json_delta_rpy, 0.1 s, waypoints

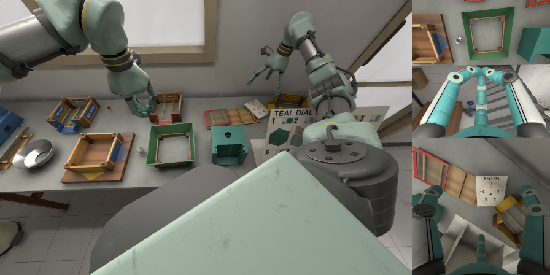R 459 -601 179, 6 17 -98, -45 -88 -18, 142, tips 0 -82 146, 70 41 147, -71 41 147. L 450 -41 304, 0 0 -100, 0 -100 0, 0, tips 0 8 147, 7 -3 147, -7 -3 147. Base. Camera 85 -44 633, 47 -28 -84, -51 -86 0

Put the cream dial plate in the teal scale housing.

{"right": {"position": {"x": -0.1, "y": 1.4, "z": 1.1}, "rotation": {"roll": -0.4, "pitch": 0.0, "yaw": 0.2}, "thumb": {"thumb_x": 0.0, "thumb_y": 0.3, "thumb_z": 0.6}, "index": {"index_x": 0.3, "index_y": 0.1, "index_z": -0.1}, "middle": {"middle_x": 0.3, "middle_y": 0.1, "middle_z": 0.0}}, "left": {"position": {"x": -0.1, "y": 1.6, "z": 0.1}, "rotation": {"roll": -0.1, "pitch": 0.0, "yaw": 0.0}, "thumb": {"thumb_x": 0.0, "thumb_y": -3.3, "thumb_z": -1.6}, "index": {"index_x": -4.2, "index_y": 3.0, "index_z": -2.6}, "middle": {"middle_x": 4.1, "middle_y": 3.0, "middle_z": -2.5}}, "base": {"forward": -10.0, "left": -19.4, "turn_left": 0.4}}
